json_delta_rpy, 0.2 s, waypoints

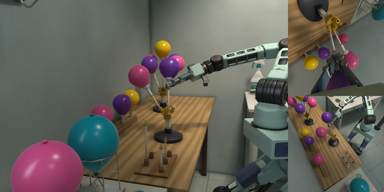R 418 -314 266, 92 14 -36, 4 89 45, 13. Base. Camera 591 1079 517, -2 -98 -22, -100 3 -3

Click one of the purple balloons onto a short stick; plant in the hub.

{"arm": {"position": {"x": 0.0, "y": 1.4, "z": -4.0}, "grip": 0.00}, "base": {"forward": 0.0, "left": -0.1, "turn_left": 0.0}}
